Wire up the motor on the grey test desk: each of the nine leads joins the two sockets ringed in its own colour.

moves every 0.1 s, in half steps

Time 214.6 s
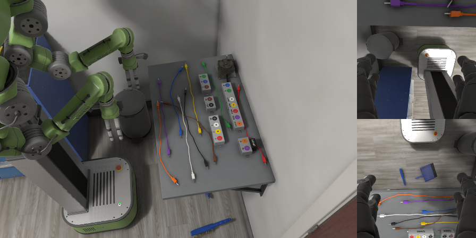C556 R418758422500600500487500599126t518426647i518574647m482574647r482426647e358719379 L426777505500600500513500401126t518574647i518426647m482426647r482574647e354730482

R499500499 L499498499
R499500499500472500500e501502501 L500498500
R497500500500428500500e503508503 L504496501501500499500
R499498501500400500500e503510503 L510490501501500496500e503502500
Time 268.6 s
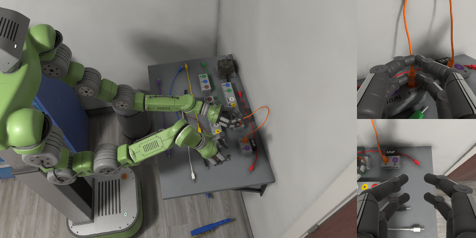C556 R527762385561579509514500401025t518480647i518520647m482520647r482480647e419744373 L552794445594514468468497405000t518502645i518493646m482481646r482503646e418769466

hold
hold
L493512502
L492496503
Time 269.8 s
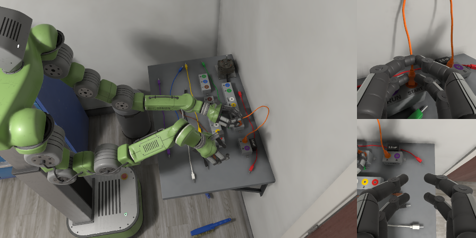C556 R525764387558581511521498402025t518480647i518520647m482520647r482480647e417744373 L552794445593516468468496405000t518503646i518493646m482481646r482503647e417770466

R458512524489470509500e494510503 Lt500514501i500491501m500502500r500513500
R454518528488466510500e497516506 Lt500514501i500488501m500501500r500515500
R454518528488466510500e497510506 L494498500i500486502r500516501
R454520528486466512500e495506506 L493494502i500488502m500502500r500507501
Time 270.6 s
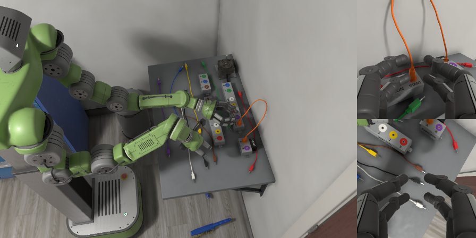C556 R505772400538591518567487427025t518480647i518520647m482520647r482480647e413749375 L544789447593518468468497405025t518519646i518478647m482482646r482520647e410773466

R453516527486468512500 L427444522513512510500i500502500m500498500
R453518527488466510500 L423446524520518516500i500501500
R453518527488466510500e499514513 L426448523525520520500
R454520528486466512500 L427454525525522520500
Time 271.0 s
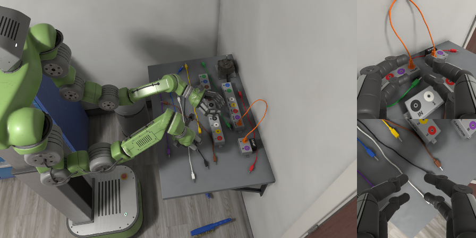C556 R494777406526595517584486448025t518480647i518520647m482520647r482480647e411750377 L527778452585535461456506410025t518520646i518480647m482481646r482520647e399773469

R456520527486466512500 L426460529525522520500
R453520527488466510500 L425468536526524522500
R451520526488468510500 L426476543526524522500
R451522526488468510500 L428486550528524520500
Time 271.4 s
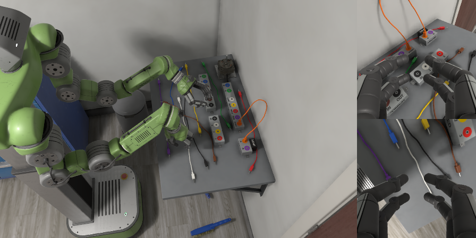C556 R484782412515598512595489472025t518480647i518520647m482520647r482480647e408750379 L511773461572555457441515420025t518520646i518480647m482481646r482520647e397769473

R451522526488466510500 L430494555526522522500
R453524524486466512500 L434502556526522522500
R455524524486466512500 L435506557526524522500
R457528523488466510500 L437512559526524522500
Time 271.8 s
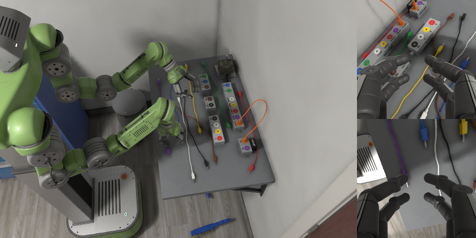C556 R474787417505600505600495498025t518480647i518520647m482520647r482480647e406750382 L496774474555573460427519434025t518520646i518480647m482481646r482520647e396764477

R458532521488470510500 L437514561526524522500
R467538515493480507500 L438516563526524522500
R479538508497492503500 L440516561526522522500
R490524502 L438516560526522522500
